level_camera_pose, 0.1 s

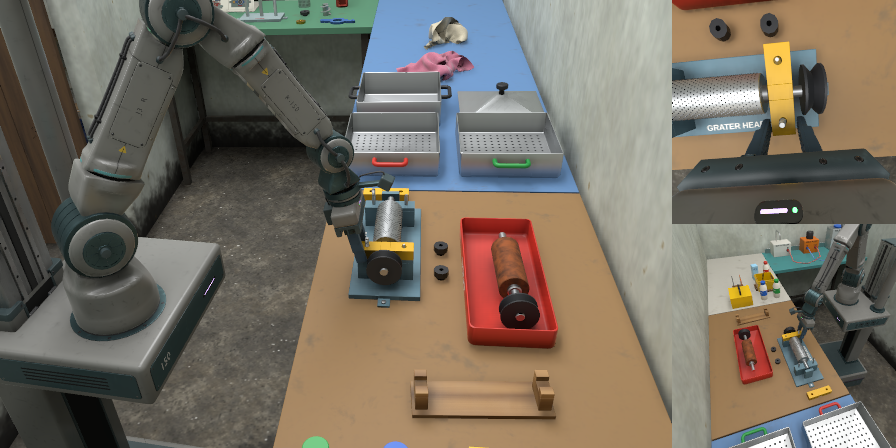R 12 723 994, 22 97 -2, -12 0 -99, 36. Camera 1647, -3 55 83, 100 5 0
R503681498522597498488500401036

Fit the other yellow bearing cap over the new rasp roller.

R503677498523597498488500401044
